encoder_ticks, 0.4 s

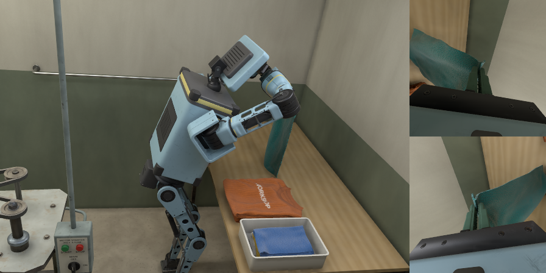R joints 145 17 -95 108 74 -89 5, 505 -25 1249, 77 -5 -64, -64 6 -77, 6. L joints 113 44 -58 120 62 -98 -31, 524 190 1252, 77 -8 -64, 63 -8 77, 4. Torso joints 460. Base. Camera -372 -1667 1981, 22 85 -47, 97 -20 11
3703,2243,971,3276,2894,1039,2107,6,3338,2548,1391,3411,2757,932,1693,4,460,0,0,2048

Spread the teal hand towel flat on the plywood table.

3728,2258,986,3252,2856,1063,2033,7,3388,2531,1392,3402,2719,910,1722,0,461,0,0,2048
